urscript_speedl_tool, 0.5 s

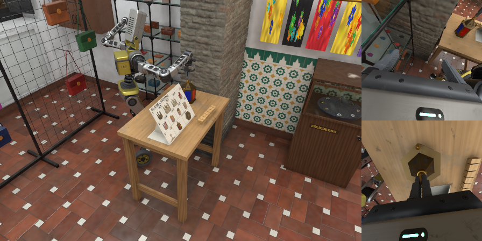R 55 1002 1978, 0 100 0, 91 0 -42, 5. L -387 817 2546, 76 63 -15, -26 9 -96, 110. Base. Camera 1223, 0 59 81, 100 1 0

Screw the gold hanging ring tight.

speedl(in_tool([0.001, 0.001, 0.000, 0.01, 0.00, 2.10]), a=5) # right
rq_move(255) # right
speedl(in_tool([0.000, 0.000, 0.000, 0.00, 0.00, 0.00]), a=5) # left
rq_move(0) # left
set_base([0.000, 0.000, 0.000])
